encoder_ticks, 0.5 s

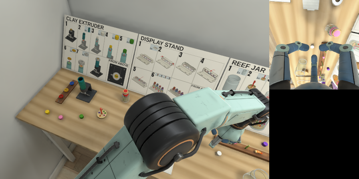R joints 40 30 78 8 64 -18, 424 -358 105, 0 2 -100, 90 -43 -1, 31, tips 0 -23 132, 20 12 132, -20 12 133. Torso joints 201. Base. Camera 42 -145 755, 57 22 -79, 40 -92 4
2506,2390,2941,2141,2782,1842,31,0,-23,132,20,12,132,-20,12,133,201,0,0,2048

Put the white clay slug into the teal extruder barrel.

2540,2489,2878,2144,2746,1716,31,0,-23,133,21,12,133,-20,12,133,201,0,0,2048
